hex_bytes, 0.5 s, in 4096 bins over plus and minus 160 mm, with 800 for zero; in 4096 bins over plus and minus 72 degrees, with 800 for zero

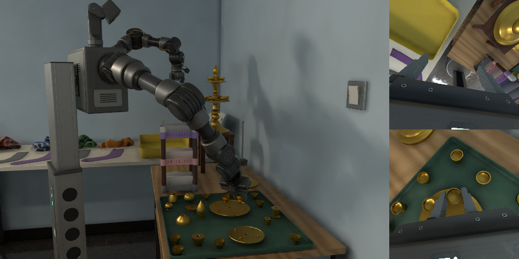R 188 494 1313, 30 76 57, 88 0 -47, 32. L -107 107 2026, 0 100 0, 51 0 -86, 110. Base. Camera 545, 0 16 99, 100 0 0

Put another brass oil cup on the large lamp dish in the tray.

7A17EA87A800800800FFF800800800800800800000800800800
